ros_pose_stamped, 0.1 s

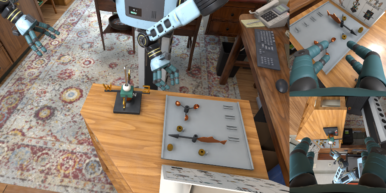R 428 -333 1068, -13 63 -76, -98 -21 0, 112, tips 19 -66 131, 19 66 131, -19 66 131, -19 -66 131. L 376 216 950, 42 63 -66, 83 -55 0, 37, tips 19 27 131, 19 -27 131, -19 -27 131, -19 27 131. Base. Camera 1004 319 1584, -62 -22 -75, -34 94 1
right_pose: {position: {x: 0.4283, y: -0.3330, z: 1.0680}, orientation: {x: -0.731, y: 0.590, z: 0.267, w: 0.216}}
right_gripper: {position: 0.1117}
right_thumb: {thumb_x: 0.0186, thumb_y: -0.0659, thumb_z: 0.1311}
right_index: {index_x: 0.0186, index_y: 0.0657, index_z: 0.1312}
right_middle: {middle_x: -0.0186, middle_y: 0.0658, middle_z: 0.1312}
right_ring: {ring_x: -0.0186, ring_y: -0.0658, ring_z: 0.1312}
left_pose: {position: {x: 0.3762, y: 0.2156, z: 0.9499}, orientation: {x: -0.802, y: -0.431, z: -0.365, w: 0.196}}
left_gripper: {position: 0.0373}
left_thumb: {thumb_x: 0.0185, thumb_y: 0.0266, thumb_z: 0.1310}
left_index: {index_x: 0.0186, index_y: -0.0269, index_z: 0.1311}
left_middle: {middle_x: -0.0186, middle_y: -0.0267, middle_z: 0.1311}
left_ring: {ring_x: -0.0186, ring_y: 0.0269, ring_z: 0.1308}
base: {forward: 0.0000, left: 0.0000, turn_left: 0.000}

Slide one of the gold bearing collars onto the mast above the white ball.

right_pose: {position: {x: 0.4285, y: -0.3330, z: 1.0681}, orientation: {x: -0.731, y: 0.590, z: 0.266, w: 0.216}}
right_middle: {middle_x: -0.0186, middle_y: 0.0657, middle_z: 0.1312}
right_ring: {ring_x: -0.0186, ring_y: -0.0657, ring_z: 0.1312}
left_pose: {position: {x: 0.4290, y: 0.2630, z: 0.9316}, orientation: {x: -0.760, y: -0.514, z: -0.331, w: 0.221}}
left_gripper: {position: 0.0378}
left_thumb: {thumb_x: 0.0185, thumb_y: 0.0269, thumb_z: 0.1311}
left_index: {index_x: 0.0186, index_y: -0.0273, index_z: 0.1312}
left_middle: {middle_x: -0.0186, middle_y: -0.0271, middle_z: 0.1312}
left_ring: {ring_x: -0.0186, ring_y: 0.0273, ring_z: 0.1309}
